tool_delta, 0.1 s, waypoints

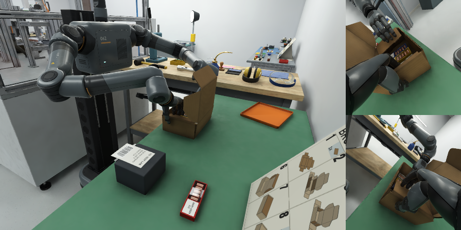R 9 381 751, 11 98 19, 46 -22 86, 50, tips 17 17 124, 27 80 125, 6 86 125, -16 85 121. L 147 430 919, 3 100 -1, 46 0 89, 3, tips 17 -34 123, 24 -53 123, 6 -54 124, -13 -54 121. Base. Camera 1275, 1 44 90, 100 -3 0

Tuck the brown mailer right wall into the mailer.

R501501501500499500469t501520496i499487497m500487499r501489500 L500499500500500500497t505467484i499518491m500509496r501507497 B500500500
